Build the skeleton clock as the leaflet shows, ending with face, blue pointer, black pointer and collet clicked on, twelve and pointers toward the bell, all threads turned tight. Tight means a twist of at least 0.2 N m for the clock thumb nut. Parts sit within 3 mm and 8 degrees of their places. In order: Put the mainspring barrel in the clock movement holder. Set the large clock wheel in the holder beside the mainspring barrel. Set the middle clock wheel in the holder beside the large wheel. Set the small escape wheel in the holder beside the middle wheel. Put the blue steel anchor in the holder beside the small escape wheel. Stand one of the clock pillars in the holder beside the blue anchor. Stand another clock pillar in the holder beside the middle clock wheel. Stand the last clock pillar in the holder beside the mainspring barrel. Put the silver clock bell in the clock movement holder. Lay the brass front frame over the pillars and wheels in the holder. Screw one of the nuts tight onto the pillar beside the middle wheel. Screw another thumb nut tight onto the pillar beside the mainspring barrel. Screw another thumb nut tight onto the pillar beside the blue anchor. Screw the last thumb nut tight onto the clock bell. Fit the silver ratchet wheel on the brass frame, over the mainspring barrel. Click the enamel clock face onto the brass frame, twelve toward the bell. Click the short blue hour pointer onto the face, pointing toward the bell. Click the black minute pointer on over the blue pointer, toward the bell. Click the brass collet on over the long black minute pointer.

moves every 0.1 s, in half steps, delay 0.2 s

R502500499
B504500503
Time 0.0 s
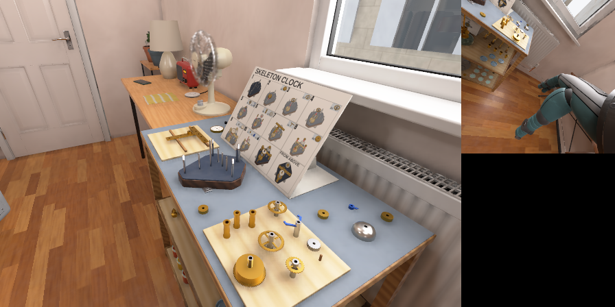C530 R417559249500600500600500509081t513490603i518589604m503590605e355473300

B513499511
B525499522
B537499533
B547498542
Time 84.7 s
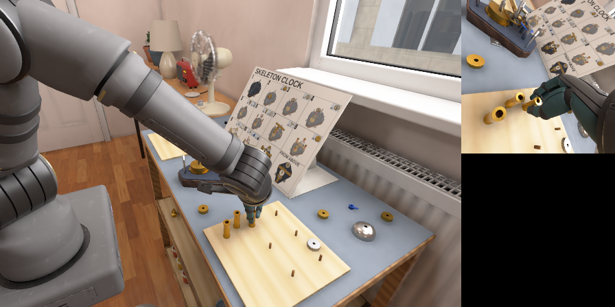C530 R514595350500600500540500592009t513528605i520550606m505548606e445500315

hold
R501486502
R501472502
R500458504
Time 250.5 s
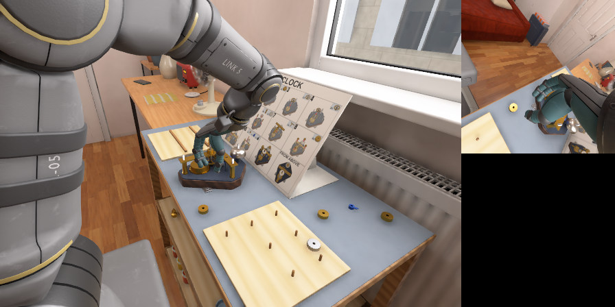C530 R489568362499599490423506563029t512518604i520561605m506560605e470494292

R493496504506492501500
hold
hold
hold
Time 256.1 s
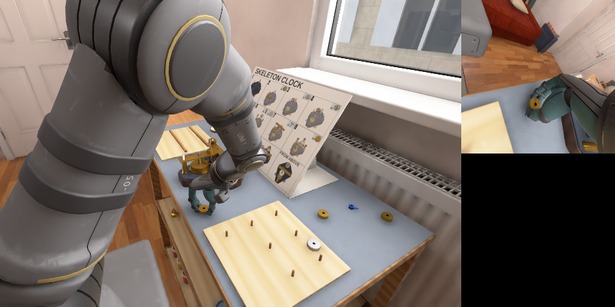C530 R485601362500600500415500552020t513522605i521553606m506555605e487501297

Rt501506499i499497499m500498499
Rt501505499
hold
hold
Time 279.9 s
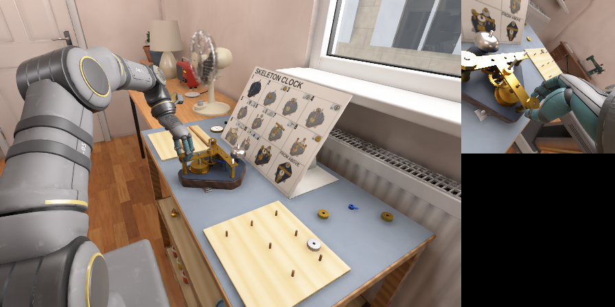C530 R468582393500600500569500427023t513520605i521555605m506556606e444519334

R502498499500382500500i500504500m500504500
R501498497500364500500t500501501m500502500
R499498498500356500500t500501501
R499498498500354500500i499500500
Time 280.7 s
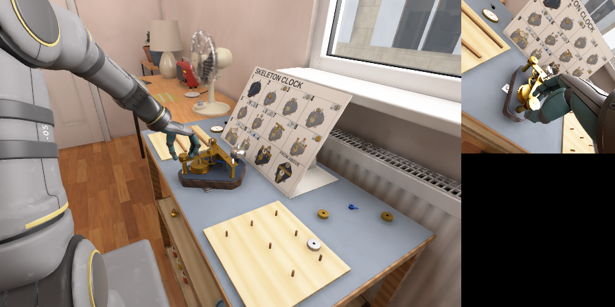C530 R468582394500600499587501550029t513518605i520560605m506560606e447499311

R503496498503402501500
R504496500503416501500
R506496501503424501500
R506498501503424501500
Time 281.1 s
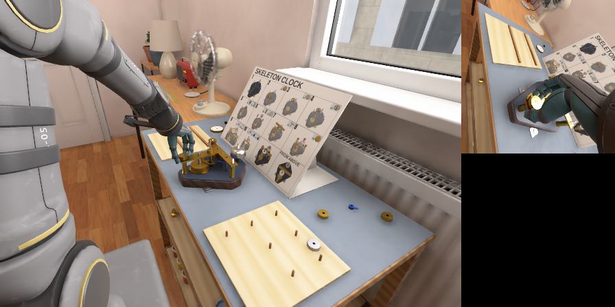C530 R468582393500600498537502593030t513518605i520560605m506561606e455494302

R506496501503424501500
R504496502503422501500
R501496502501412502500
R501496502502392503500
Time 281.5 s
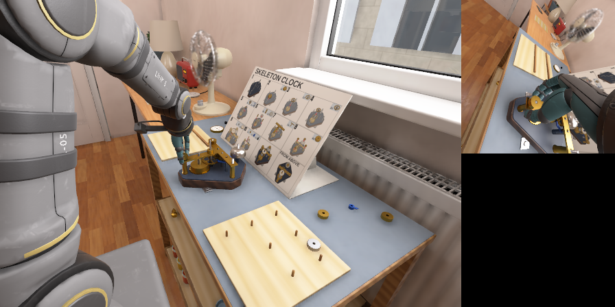C530 R468582393501600499495501600029t513518605i520560605m506560606e462494301

R501496502502372503500
R503494501502360503500
R503496501500354504500
R504498500499354503500
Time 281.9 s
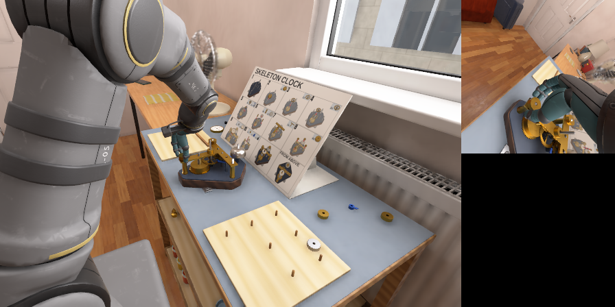C530 R468582393501600500438501578029t513518605i520560605m506560606e474498305

R505502497498354501500
R505502497500354500500
R505504497497354499500
R505504497497356499500
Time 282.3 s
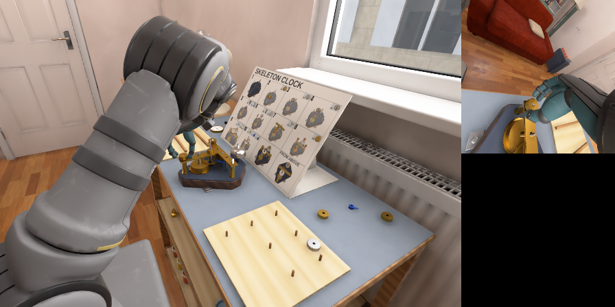C530 R468581394500600501400500507029t513518605i520560605m506560606e486511318

R504502495496376498500
R502502496496420498500
hold
R502500496
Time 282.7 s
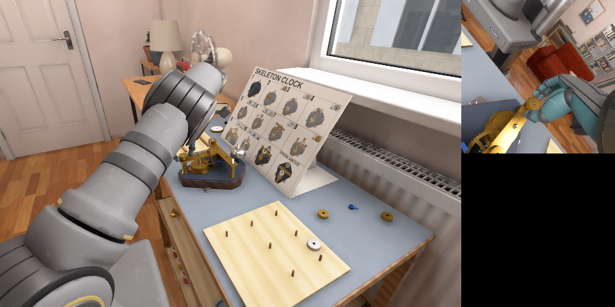C530 R468582394499600501424500435029t513518605i520560605m506560606e483527334

R501500497499496498500
hold
hold
R502500499500502500500t500504499i500499500m500497499
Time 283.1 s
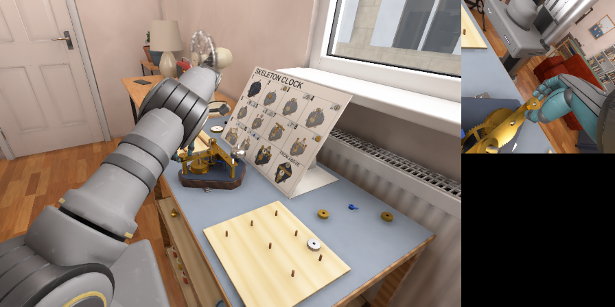C530 R468582394500600500431500428029t513518605i520560605m506560606e480531337

R502500499500504500500t500507499i500496500m500494499
R502500499500506500500m500495500
R501498497500506500500t499499500i500496500m500496500
R501498497500506500500i500496500m500496500
R501498497500510500500i500496500m499500500
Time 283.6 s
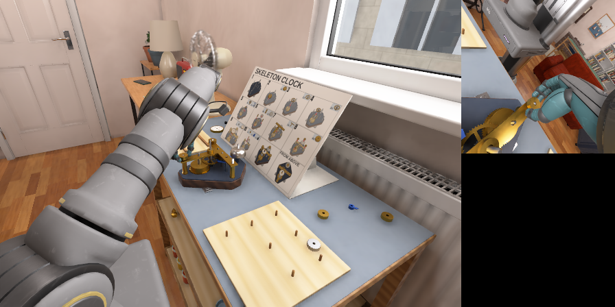C530 R468582394500600500429500429022t513522604i520557605m506556605e480531337

R502500499500528500500i500496500m500501500
R502500499500552500500i500498500
R502498499500586500500t501505499m500497499
R502498499502614499500t501509499i499497499m500495499
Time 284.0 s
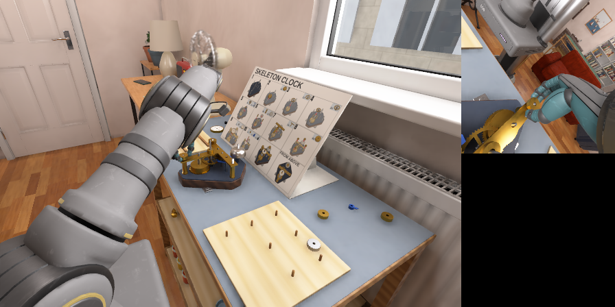C530 R468582394500600500425500434022t512520604i520554605m505555605e481530336

R502498499501634502500t501510498m499494498
R502498499501644502500t501509498i499496498m500494498
R502498499501646502500t500509498
R502498499500648500500
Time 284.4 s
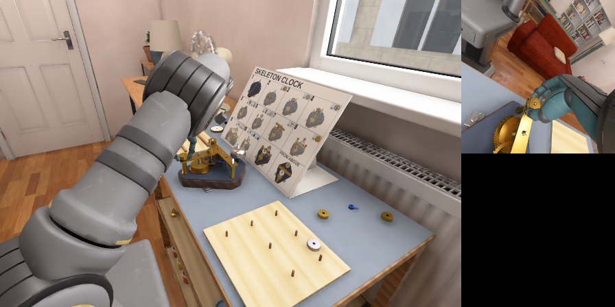C530 R468582394501600500401501484019t513522604i520553605m505555605e487518325

R503498498500646500500
R503498498500644500500t501510497
R505498497502632499500
R504498495502618499500
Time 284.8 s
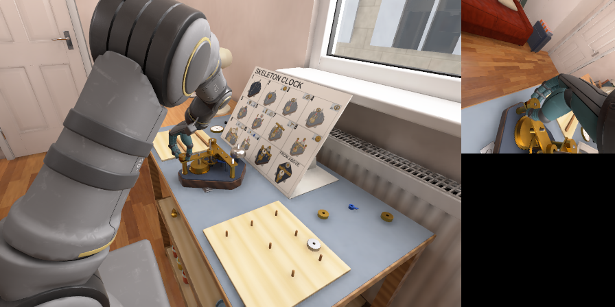C530 R468582394500600499422501563019t512522604i520553604m506554605e482503309

R504498495502606499500
R502498496503594501500
R501498497503584501500t500506499i499494499m499492497
R501498497502578499500
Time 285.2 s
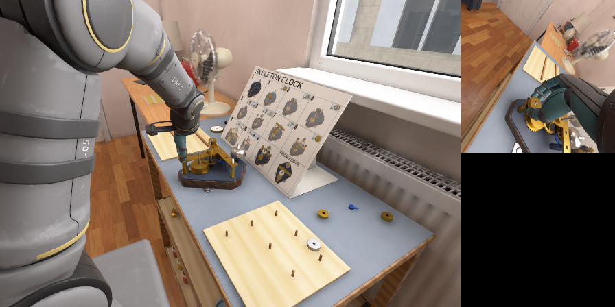C530 R468582393500600498482502598018t513524604i520555605m506556605e467495302

R501498497502580499500
R502498499499588498500
R502496499500598496500
R504496500500614496500i499493498
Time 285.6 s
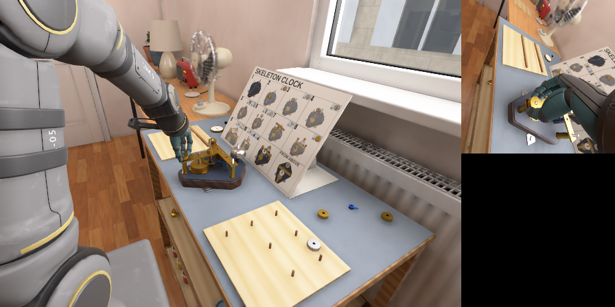C530 R468582393498600499529501596018t513525604i520555605m505556605e458494301

R504496500501628494500m500491497e445530560
R503496498500638496500
R502496499499644494500t500507498
R501498497498646497500i499495499
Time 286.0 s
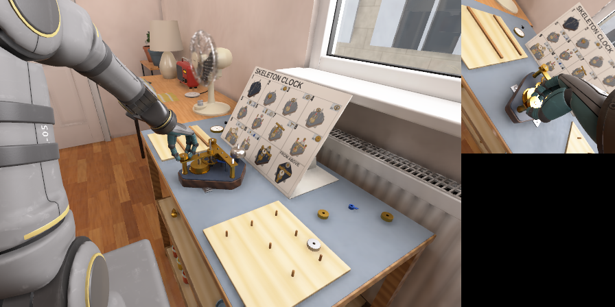C530 R468582394498600500579502561019t513524604i520554605m505555605e451496307

R500498496498646497500t500509498i499496499m499494498
R498498497499644498500
R498498497499644498500
R498498497497614499500
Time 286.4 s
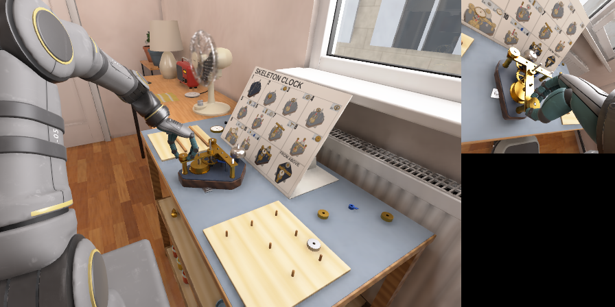C530 R469582394499600501599501483019t513522604i520553605m506554605e443507322

R498498497498570501500
R499498498498530501500
Rt499506498i500498499m500496498
Rt499507498i499497499m500495498
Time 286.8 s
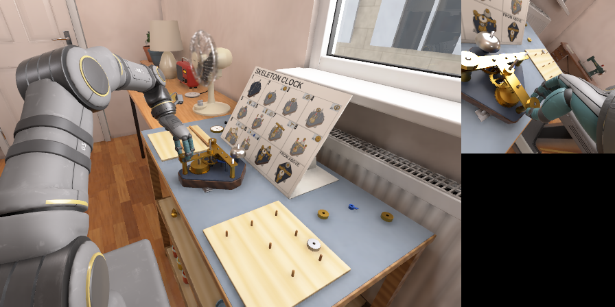C530 R469582394500600500566500425019t513523604i520553605m505554605e445520334

Rt499508498i499496499
R501496497t499506499i499497500m500496499
R501496497500496500500t500502500i500499500m500499500
R501496497500494500500t500499500i500501500m500501500
Rt500499500i500502500m500501500
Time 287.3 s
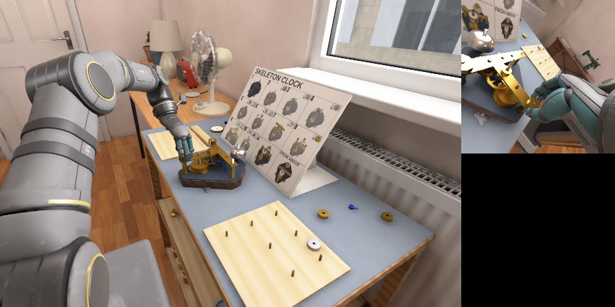C530 R468582394500600500562500422019t513523604i520554605m505555605e445521335

R501498497500488500500t500498500i500502500m500502500
R501500497500470500500t500498500i500503500m500503500
R502500499500444500500t500497500
R502498499500414500500
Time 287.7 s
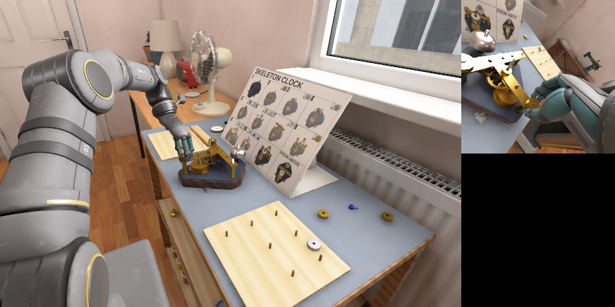C530 R468582393500600500565500424023t513521604i520556606m505556606e445521335

R502498499500388500500t500499500i500502500m500502500
R502498499500372500500i500502500
R499498498500366500500
R499498498500364500500t499500500
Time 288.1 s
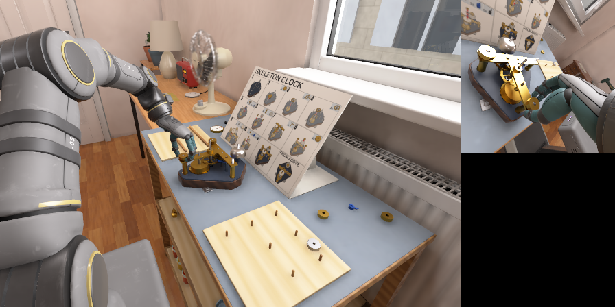C530 R469582394500600500590500456028t513518604i520558606m505559606e443512327

R499498498500364500500
R499500498500364500500
R498500497501368502500
R501498497501382502500
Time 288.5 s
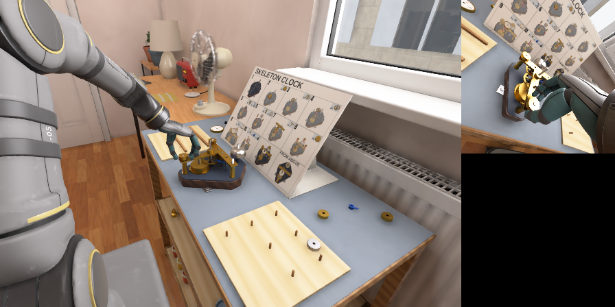C530 R469582394500600499595500531029t513518604i520560606m505560606e446500313

R501498497501396502500
R503496498501408502500
R504496500503416501500
R506496501503422501500
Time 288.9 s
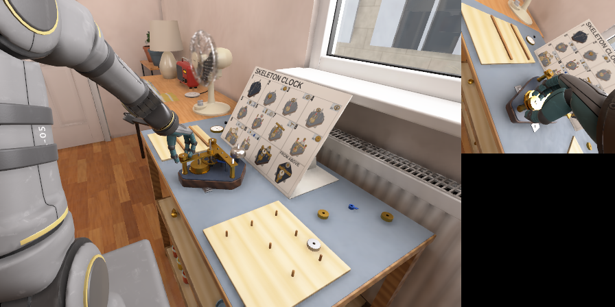C530 R468582393500600499553501585029t512518604i520560606m505560606e453495303

R506498501503424501500m500500499
R506498501503418501500
R503496501501408502500
R501494502502394503500
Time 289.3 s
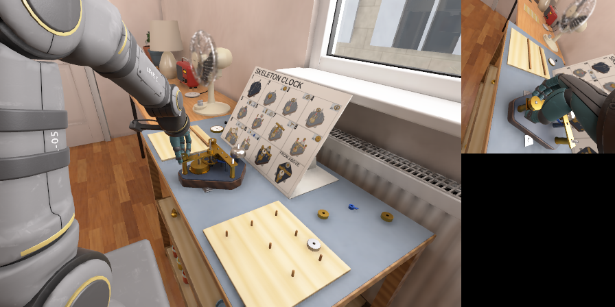C530 R468582393500600499509501600029t512518604i520560606m505560606e461494301

R499494503502382503500
R501494502502372503500
R501496502502366503500
R504498500499364503500e566572577
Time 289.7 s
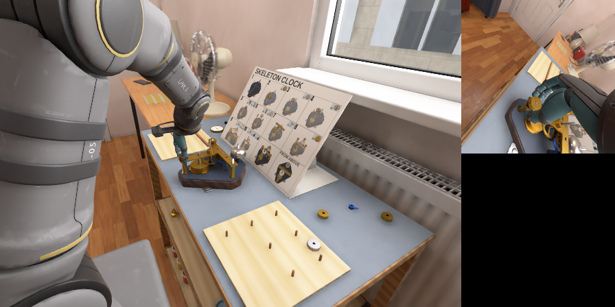C530 R468582393501600499455502589029t512518604i520560606m505560605e473497304

R503500498499364503500
R505502497498364501500
R505502497498364501500
R505502497497364499500
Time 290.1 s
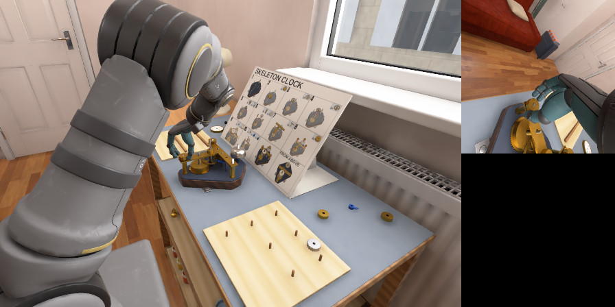C530 R468582394501600501406500533029t512518604i520560606m505560605e484508315

R503502498497366499500
R501502497499372498500
R501500497497408499500
hold
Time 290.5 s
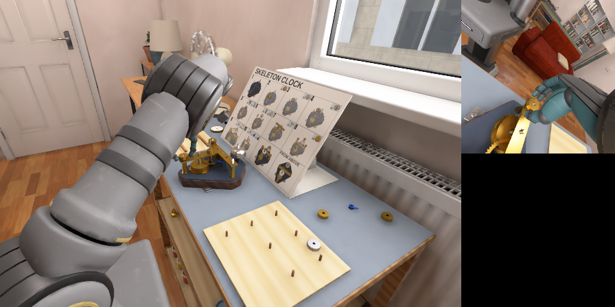C530 R468582394500600501410500457029t512518604i520560606m505560605e484523330

hold
R501500497499494498500
hold
hold
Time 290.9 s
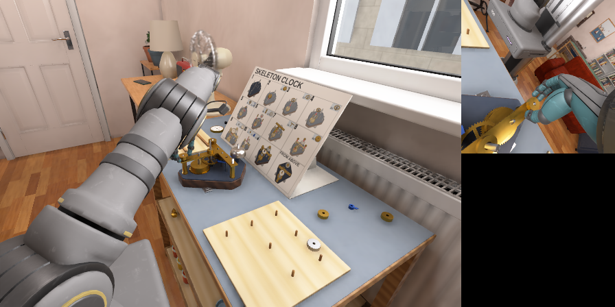C530 R468582394499600500433499425029t512518604i520560606m505560605e479531337

hold
R502500499500502500500t500505500i500494500m500496501
R502500499500504500500
R502500499500506500500t500505500i500494500m500495500
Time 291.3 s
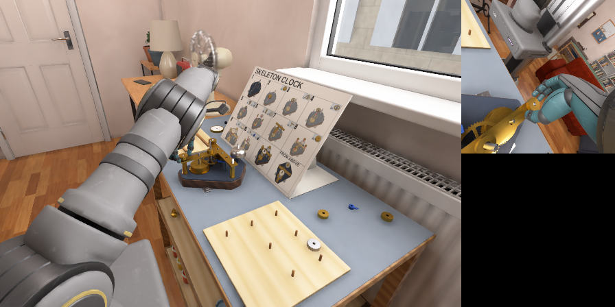C530 R468582393500600500434500425029t512518604i520560606m505560605e478531337

R501500497500506500500t500499500i500494500m500494500
R501498497500506500500t500499500m500494500
R501498497500510500500i499499500m500497500
R502498499502528499500t501507499i499498499m500499499
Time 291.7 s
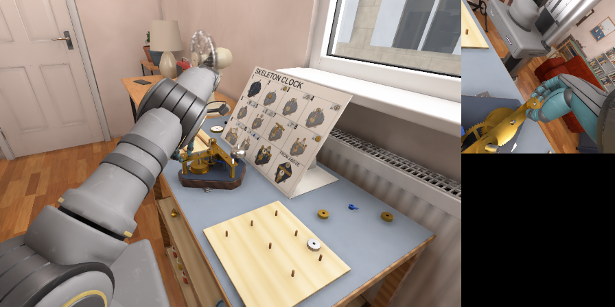C530 R468582393500600500432500427021t512520605i521553606m505554606e479531337

R503500501502552499500t501512497i499496498m500498498
R502500499500586500500t501513497i499494498m500496498
R502498499501616502500t501510497
R502498499501634502500t501510498i499494498m500495498
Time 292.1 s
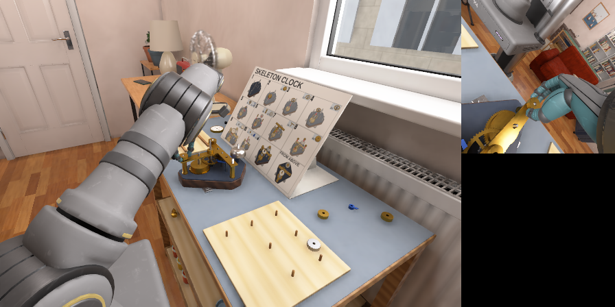C530 R468582394501600500419500441019t512522604i520553606m505554606e481528335

R502498499501644502500
R502498499501646502500
R502498499500646500500t502511497m499495498
R503498498500646500500
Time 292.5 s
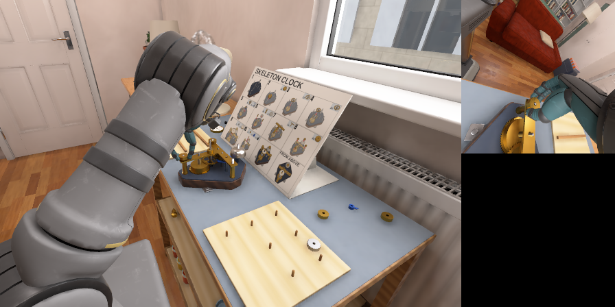C530 R468582394500600500401500511018t512522604i520552605m506554605e487515321

R503498498500644500500
R503498498503634501500
R504498495502622499500
R504498495502610499500
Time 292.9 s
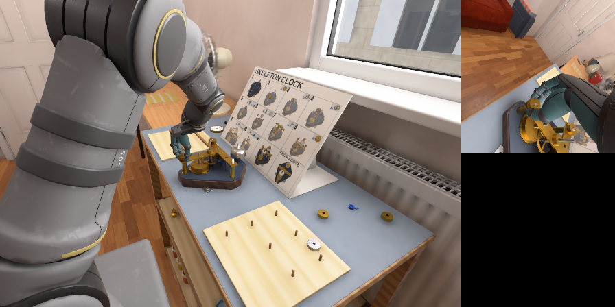C530 R468582394500600499441501581018t512523604i520552605m505554605e478501307

R502498496502596499500
R501498497503584501500
R501498497503576501500t501508498i498492498m500492497
R501498497500578500500
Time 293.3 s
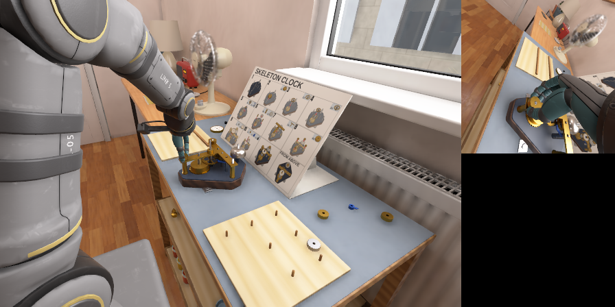C530 R468582393500600499499501600018t513524604i521554606m505556605e465495301

R502498499499586498500
R502498499500594496500
R503496501501606494500
R504496500501622494500e444526554
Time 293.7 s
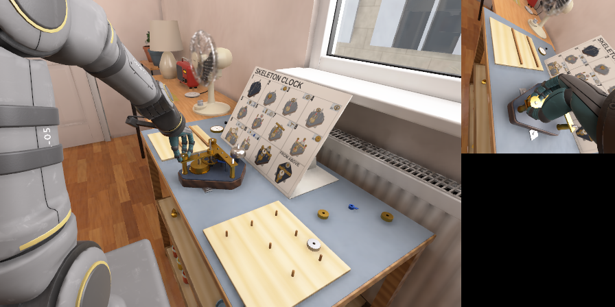C530 R468582393498600499544502590018t513525604i520555606m505556605e456494301

R503496498500636496500
R502496499500642496500
R501496497498644497500
R501498497498646497500
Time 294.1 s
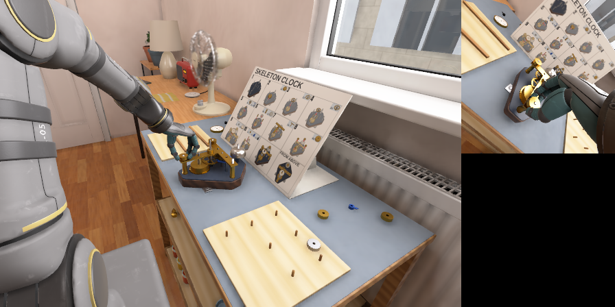C530 R468582394498600500591502541018t514523604i520553606m505554605e448498309

R501498497499646498500t499510497m500495498
R498498497499644498500
R498498497497618499500
R498498497498574501500
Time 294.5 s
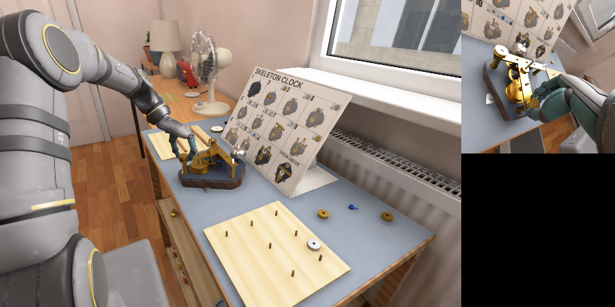C530 R469582394500600501591501459018t512522604i520552605m505554605e442509324

R498498497498534501500
hold
hold
hold
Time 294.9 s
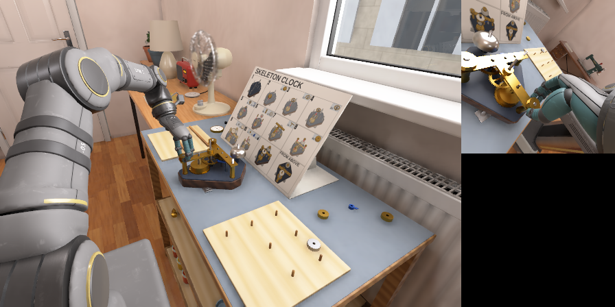C530 R469582394500600500566500425018t512522604i520552605m506554605e444520334

R499496498500496500500t501508499i499496499m499496499
Rt500503500i500499500m500499500
R499496498500494500500t500499500i500501500m500501500
R501498497500490500500i500501500
R501498497500470500500t500498499i500501499m500502499
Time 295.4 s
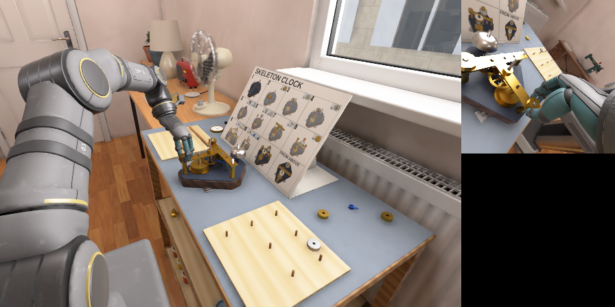C530 R469582394500600500566500425019t512522604i520553606m505554605e444520335

R501498497500446500500t500497500i500502500m500502500
R502498499500412500500t500496500i500504500m500504500
R502498499500384500500
R502498499500366500500t500499500i499504500
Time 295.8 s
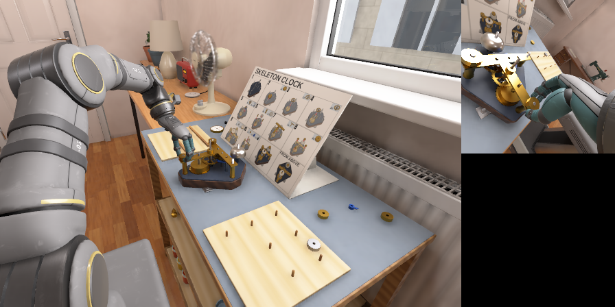C530 R468582394500600500576500435024t513520604i521555605m506556605e443517332

R499498498500358500500t500501500m500501500
R499498498500354500500m500501500
R498500497500354500500
R498500497500356500500
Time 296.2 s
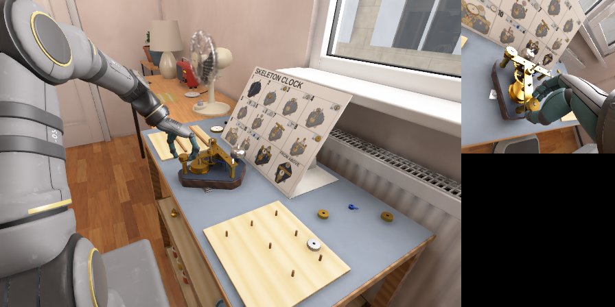C530 R469582394500600500600500498029t513517604i520560606m506559605e443505319

R498500497501360502500
R501498497501378502500
R502498499503398501500
R504496500503414501500
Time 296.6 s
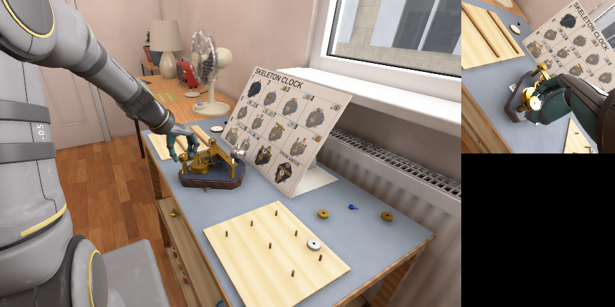C530 R468583393500600499570501572029t513518604i519560606m506560605e451496305

R504496500503422501500
R507496500502424499500
R506498501502424499500
R504496502503422501500
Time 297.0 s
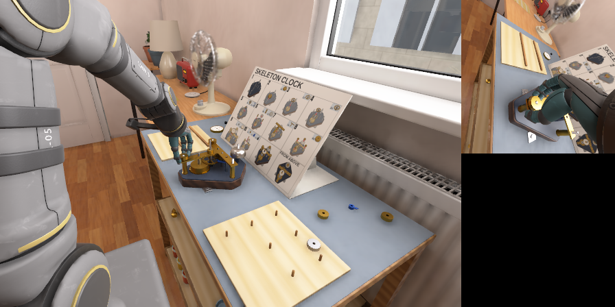C530 R468583393500600499522501598029t513518604i519560606m506560605e458494301

R501496502502414503500
R501496502502394503500
R501496502502374503500
R501496502502360503500
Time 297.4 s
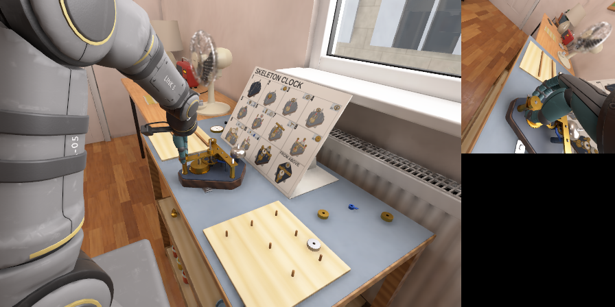C530 R468583393501600499478501598029t513518604i519560606m506560605e467495302

R503496501502354503500
R503498498499354503500
R505500497498354501500
R505502497497354499500
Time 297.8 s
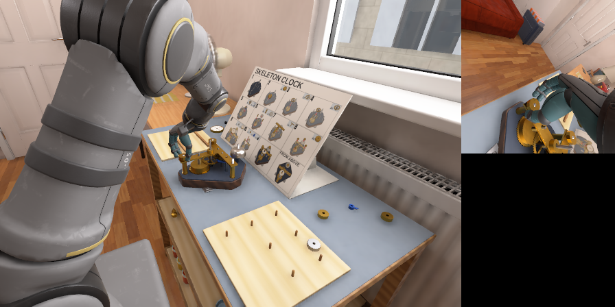C530 R468582394501600500418500557029t513518604i519560606m506560605e482503310

R507504496499356498500
R505504497499356498500
R504504495497372499500
R502502496496414498500
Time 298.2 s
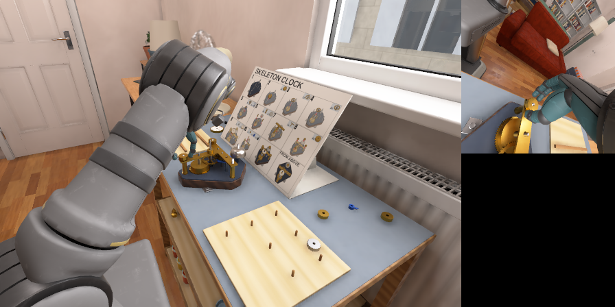C530 R468582394500600501403500478029t513518604i519560606m506560605e487519326

hold
hold
hold
hold
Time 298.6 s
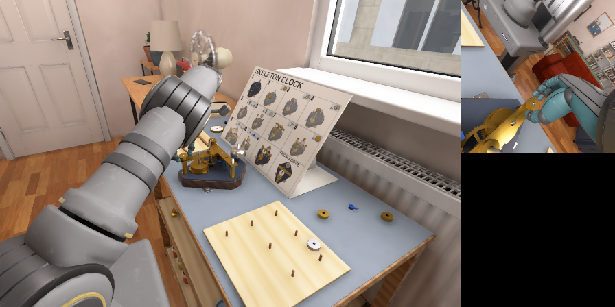C530 R468582394499600501429500429029t513518604i519560606m506560605e480530336

Rt500501500i501497499m500499500
R502500499500504500500t500504500i501494499m500495500
R502500499500506500500i500494500
R502498499500506500500t500504500m500495500
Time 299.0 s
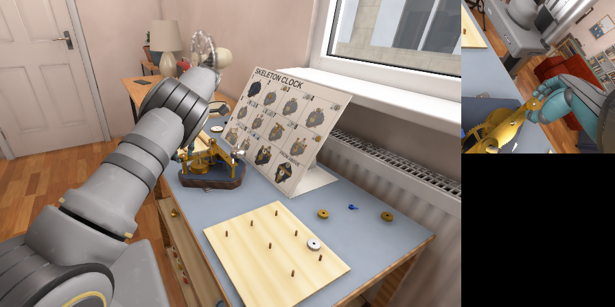C530 R468582393500600500431500428028t513519604i520559605m506560605e480531337

R501498497500506500500t500504500i500496500m500495500
R501498497500510500500t500499500m500495500
R502498499500528500500t500503499i500498499m500499499
R502500499500552500500t501508498i499497499m500498498
